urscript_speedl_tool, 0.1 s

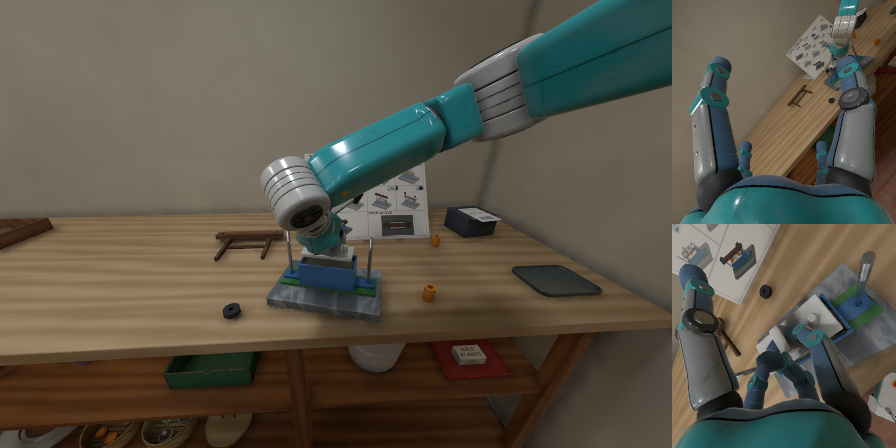R -18 229 414, 15 70 70, -14 71 -69, 59, tips 0 -89 114, 11 0 125, 0 -17 79, -11 0 125. L -411 -29 -30, 38 7 92, 93 -5 -38, 126, tips 0 73 123, 73 0 123, 0 -73 123, -73 0 123. Base. Head -31 24. Camera 361, 0 41 91, 100 0 0

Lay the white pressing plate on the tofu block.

speedl(in_tool([0.007, 0.028, 0.023, 0.00, 0.00, 0.00]), a=5) # right
rq_move(136) # right
set_thumb([0.000, 0.000, 0.000]) # right
set_index([0.000, 0.000, 0.000]) # right
set_middle([0.000, 0.000, 0.000]) # right
set_ring([0.000, 0.000, 0.000]) # right
speedl(in_tool([0.000, 0.000, 0.000, 0.00, 0.00, 0.00]), a=5) # left
rq_move(0) # left
set_thumb([0.000, 0.000, 0.000]) # left
set_index([0.000, 0.000, 0.000]) # left
set_middle([0.000, 0.000, 0.000]) # left
set_ring([0.000, 0.000, 0.000]) # left
set_base([0.000, 0.000, 0.00])
set_head([0.00, 0.00])
